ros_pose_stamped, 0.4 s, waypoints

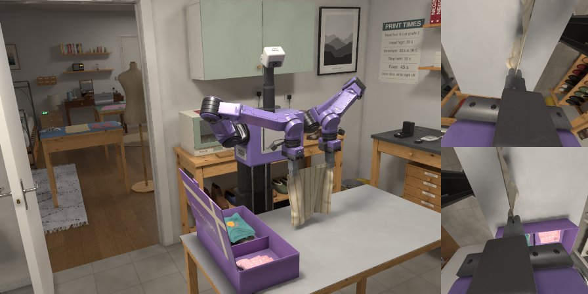R 402 -110 267, 0 4 -100, 100 0 0, 2. L 403 93 266, 0 8 -100, -100 0 0, 2. Base. Camera 1524 -966 786, -87 40 -27, 43 90 -5
right_pose: {position: {x: 0.4015, y: -0.1100, z: 0.2665}, orientation: {x: -0.708, y: -0.706, z: -0.013, w: 0.014}}
right_gripper: {position: 0.0020}
left_pose: {position: {x: 0.4028, y: 0.0935, z: 0.2662}, orientation: {x: -0.706, y: 0.707, z: 0.027, w: 0.028}}
left_gripper: {position: 0.0019}
base: {forward: 0.0000, left: 0.0000, turn_left: 0.000}

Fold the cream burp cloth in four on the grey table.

right_pose: {position: {x: 0.4019, y: -0.1143, z: 0.2664}, orientation: {x: -0.708, y: -0.706, z: -0.013, w: 0.013}}
right_gripper: {position: 0.0000}
left_pose: {position: {x: 0.4028, y: 0.0981, z: 0.2663}, orientation: {x: -0.706, y: 0.707, z: 0.028, w: 0.028}}
left_gripper: {position: 0.0000}
